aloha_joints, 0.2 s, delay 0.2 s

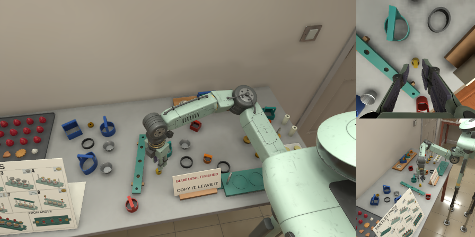R joints -9 110 -85 100 111 -92 -19, 461 436 81, 0 0 -100, -78 -63 0, 30. Torso joints 619. Base. Camera -61 455 969, 64 -12 -76, -17 -99 1
[-0.159, 1.924, -1.478, 1.739, 1.936, -1.602, -0.333, 0.25, 0.619, 0.000, 0.000, 0.000]

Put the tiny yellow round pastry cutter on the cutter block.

[-0.174, 1.898, -1.496, 1.745, 1.909, -1.584, -0.337, 0.25, 0.619, 0.000, 0.000, 0.000]
